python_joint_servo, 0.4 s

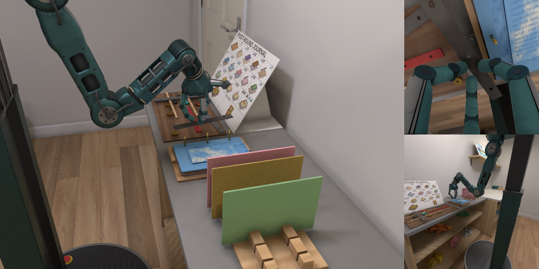R joints -5 10 118 21 -94 153, 454 72 100, 0 -1 -100, -77 -64 1, 18, tips 0 -16 151, 17 10 152, -14 8 151. Torso joints 691. Base. Camera 212 -948 630, 21 84 -49, 97 -25 0
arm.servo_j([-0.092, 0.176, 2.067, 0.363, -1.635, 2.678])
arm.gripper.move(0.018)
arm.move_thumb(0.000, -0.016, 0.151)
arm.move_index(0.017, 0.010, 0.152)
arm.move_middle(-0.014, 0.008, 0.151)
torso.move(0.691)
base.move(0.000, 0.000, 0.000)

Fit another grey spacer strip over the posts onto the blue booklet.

arm.servo_j([-0.065, 0.160, 2.090, 0.272, -1.607, 2.785])
arm.gripper.move(0.003)
arm.move_thumb(0.000, -0.015, 0.150)
arm.move_index(0.010, 0.006, 0.149)
arm.move_middle(-0.010, 0.006, 0.149)
